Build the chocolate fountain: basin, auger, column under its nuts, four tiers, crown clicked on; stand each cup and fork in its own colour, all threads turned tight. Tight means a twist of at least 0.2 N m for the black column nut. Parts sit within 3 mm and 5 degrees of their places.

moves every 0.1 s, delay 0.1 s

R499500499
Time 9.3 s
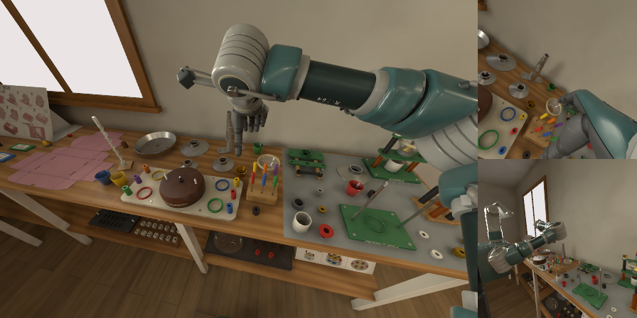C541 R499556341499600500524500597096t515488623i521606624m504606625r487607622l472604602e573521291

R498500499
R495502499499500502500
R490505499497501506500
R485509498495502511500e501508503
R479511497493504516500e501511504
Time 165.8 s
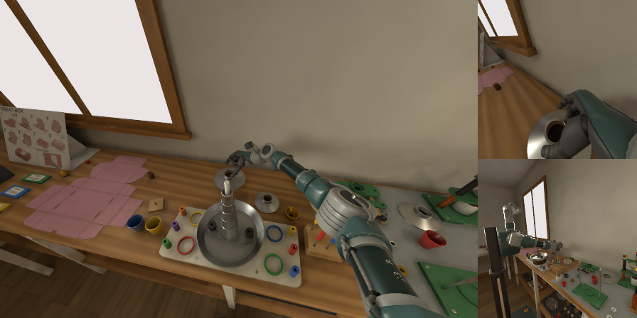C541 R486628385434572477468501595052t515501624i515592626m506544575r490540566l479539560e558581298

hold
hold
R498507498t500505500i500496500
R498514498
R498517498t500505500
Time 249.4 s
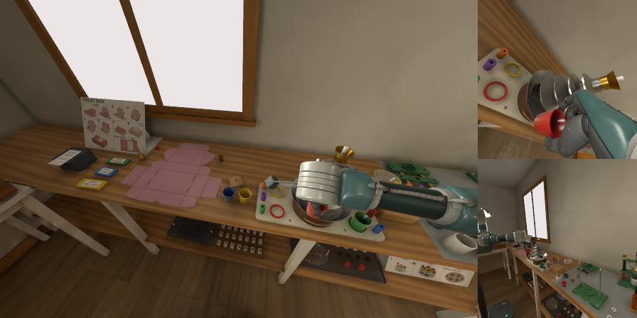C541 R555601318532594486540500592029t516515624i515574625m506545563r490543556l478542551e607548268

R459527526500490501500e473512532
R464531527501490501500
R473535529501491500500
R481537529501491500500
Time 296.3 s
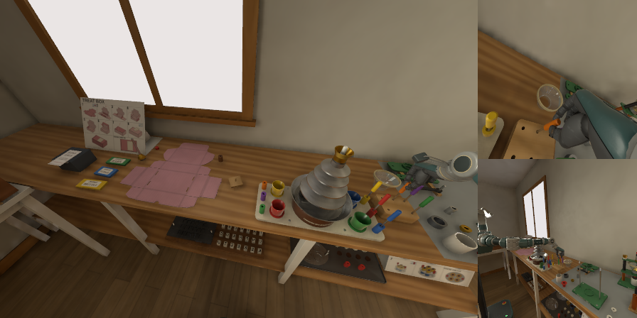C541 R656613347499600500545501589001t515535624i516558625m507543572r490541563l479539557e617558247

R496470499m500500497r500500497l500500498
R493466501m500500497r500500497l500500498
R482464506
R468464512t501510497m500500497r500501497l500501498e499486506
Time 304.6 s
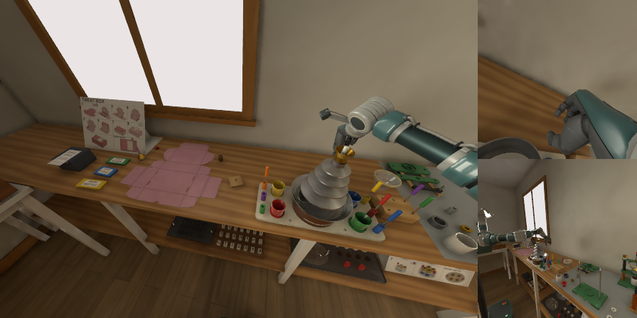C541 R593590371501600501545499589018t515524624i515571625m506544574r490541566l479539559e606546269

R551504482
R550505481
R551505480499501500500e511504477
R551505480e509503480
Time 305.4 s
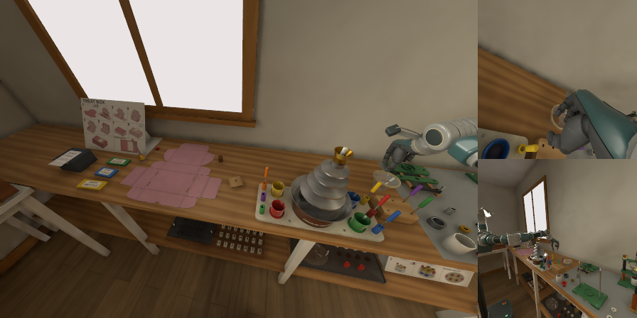C541 R638596355499600500545500589018t515524624i515571625m506544574r490541566l479539559e616551250

R550504480e501505496
R550504480e501504499
R549505480e499504504
R540509484500500500500
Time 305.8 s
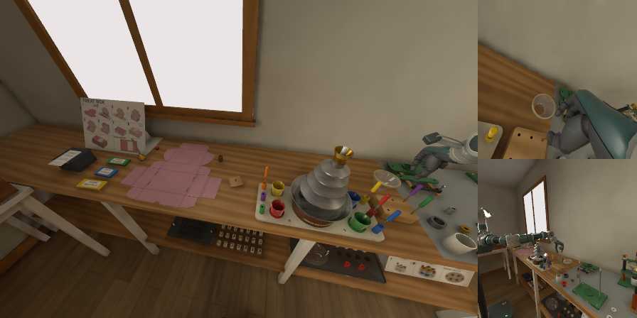C541 R657598348499600500545500589018t515524624i515571625m506544574r490541566l479539559e617552248

R523516490
R508517495
R501509498
hold
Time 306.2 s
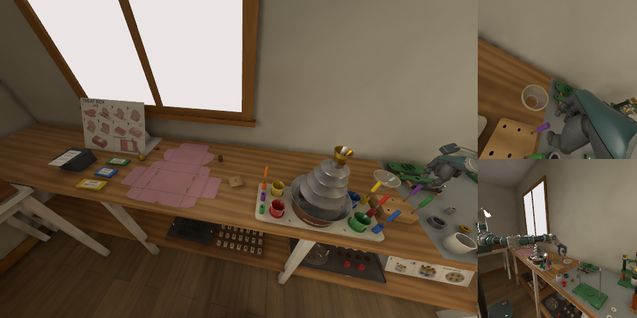C541 R666604344499600500545501589018t515524624i515571625m506544574r490541566l479539559e616555250

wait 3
R498498499
R497498498
hold
hold
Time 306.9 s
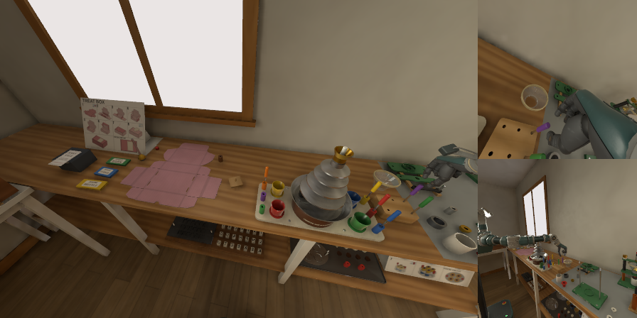C541 R666604344499600500545500589018t515524624i515571625m506544574r490541566l479539559e616555249

hold
R498507500t500501500i500498500
R498515501t500504500i500496500
R498519501
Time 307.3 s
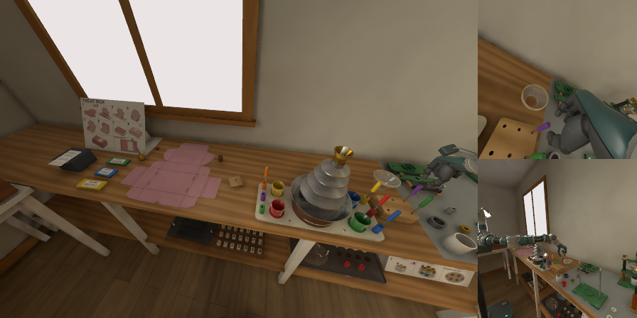C541 R666605344499600500545500589018t515524624i515570625m506544574r490541566l479539559e616555250

R498518500i499496500
R498513499t500503500i500496500
R498509498i500495500
Rt499503500i500495500
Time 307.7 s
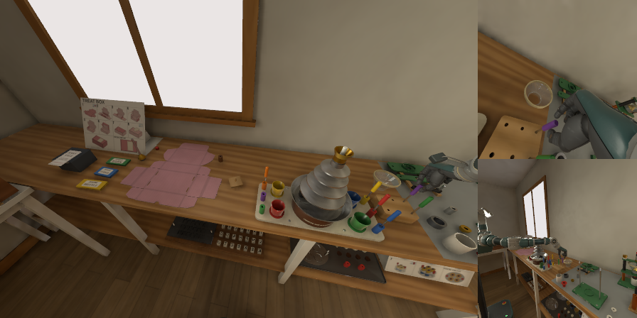C541 R666612345499600500545501589012t516528624i515566625m506544574r490541566l479539559e615558251

Rt499503500i500495500
Rt500503500i501495500
Rt500503500i501495500
R498499499t500503500i500495500
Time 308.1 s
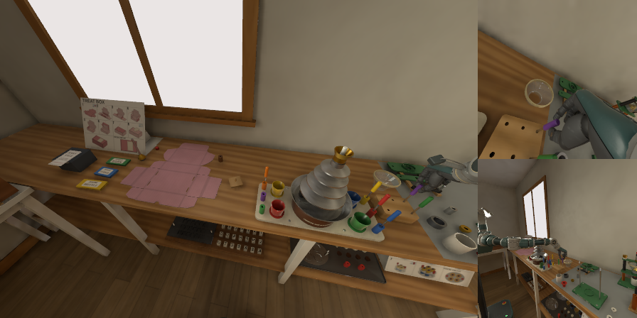C541 R666613345499600500545500589004t515532624i516559626m506544574r490541566l479539559e616559250

Rt500499500i500497500
Rt501503499i501495498
Rt501508498i501492497m500500497r500500498l500501498
Rt501512496i502490496r500500497l501500497
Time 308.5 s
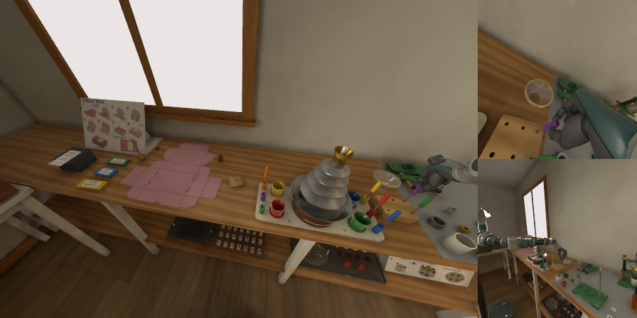C541 R666613345499600500545500589004t515531624i516556626m506544574r490541566l479539559e616559251

Rm500500497l501501497
R498497499t501512497m500500497r500500497l501501497
R498488499i501490496m500500497r500500497
R497477499t501511497m500500497l500500498
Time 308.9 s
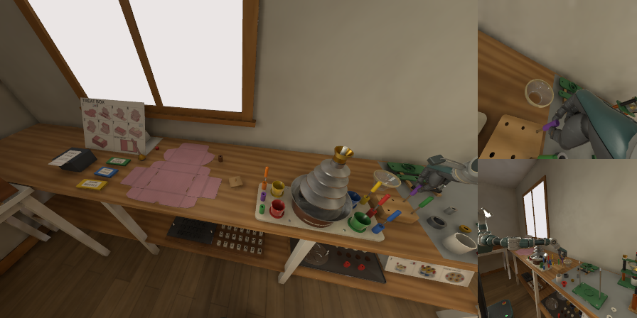C541 R666613345499600500545501589002t515533624i517556625m506544570r490541562l479540555e616558250

R496469499m500500497r500500497l500500498
R492467501500499500500
R477470508500495500500m500500497r500501497l500501498e500488502
R461475515500492500500e500489502
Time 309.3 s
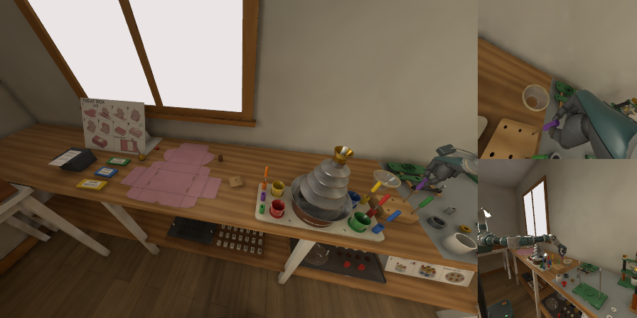C541 R665603345499600500544500590002t515533624i516556625m506544567r490541559l479540553e616555250

R451479518500490500500m500500497
R449481518500490500500m500501498r500501499l500501499
R448482517500489500500
R447483517500489500500
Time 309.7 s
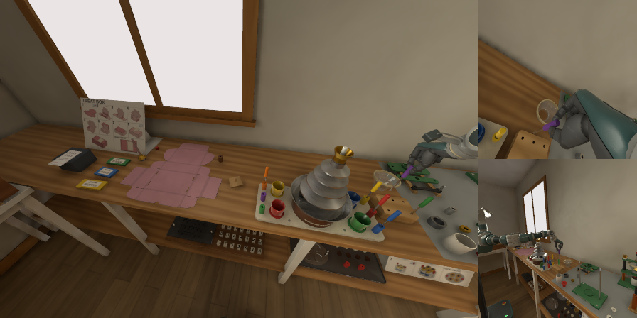C541 R645593353499600500531500595002t515533624i516556625m506545563r490542557l478541551e616551250

R447483516500489500500e496494512
R446484516500489500500e494493512
R446486514500489501500m500500499r499501499e494494514
R445488512500489501500e494498513
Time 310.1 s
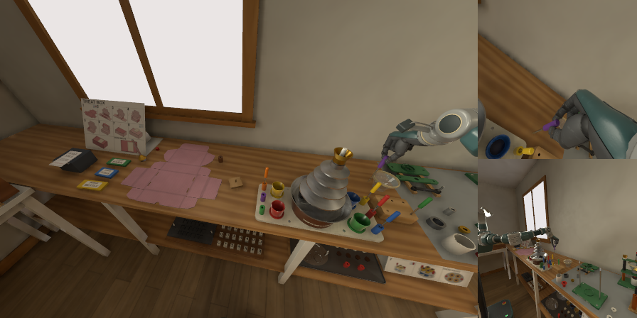C541 R624586360500600500516500599002t515533624i516556625m507545563r490542557l478542551e614548255

R445486512500488500500e493496515
R444490510500488500500e492495517
R444491509500489500500
R444491508500489500500
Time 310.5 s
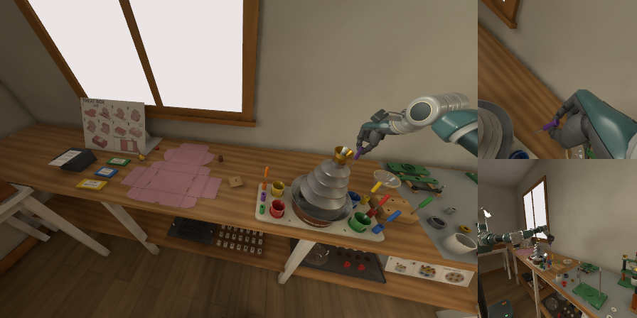C541 R604582364500600499501501600002t515533624i516556625m507545562r490543556l478542551e612547259

R444492508500488500500
R443495506500488501500
R443498502500489501500
R443500498500489500500e491497513
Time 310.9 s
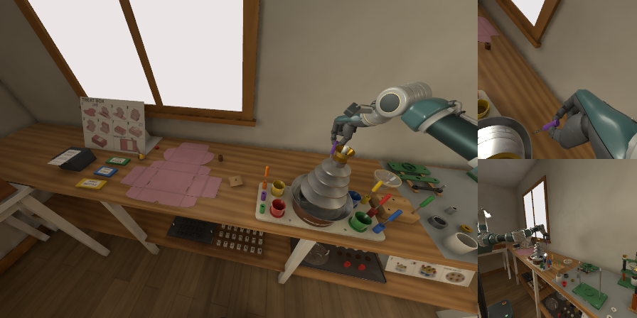C541 R582579368500600499485501599002t515533624i516556625m507545562r490543556l478542551e608545266

R444505493500489500500
R445510488500488500500
R447514483500489500500
R448515481500489500500
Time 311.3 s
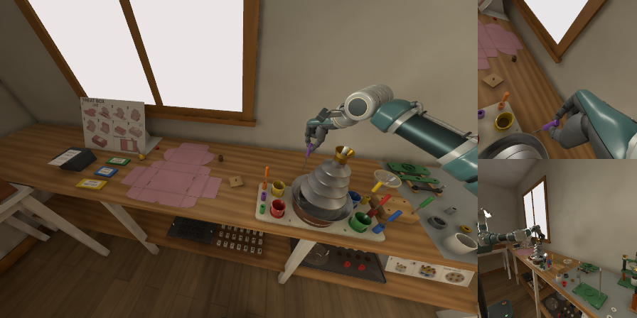C541 R559582366500600499469501595002t515533624i516556625m507545562r490543556l478542551e605546271

R448516480500489501500
R449516480500489501500e494505508
R450516480500490500500
R452516481500491500500
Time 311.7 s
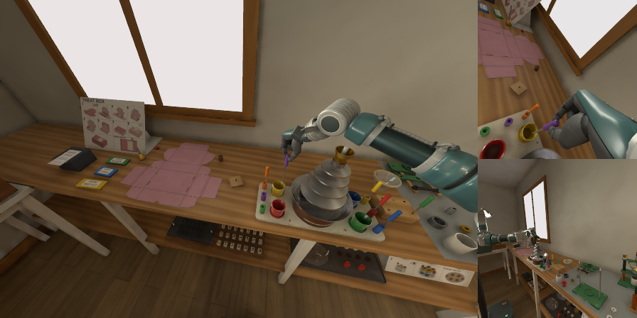C541 R538588358500600499455501589002t515533624i516556625m507545562r490543556l478542551e603548274

R464518486500493500500
R479519492500496500500
R492514496500498500500
R497507498
